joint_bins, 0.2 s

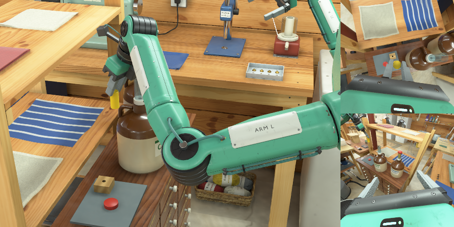R joints -11 45 66 120 -78 89 -45, 393 -543 436, 80 48 -36, 59 -76 28, 110. L joints 72 18 -54 87 -127 95 32, 722 53 353, 43 -16 -89, -37 -93 -1, 23. Torso joints 755. Base. Camera 268 1175 928, 22 -85 -48, -97 -25 0

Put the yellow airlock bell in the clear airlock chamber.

128 128 128 128 128 128 128 255 134 114 127 126 129 132 131 45 128 128 128 128
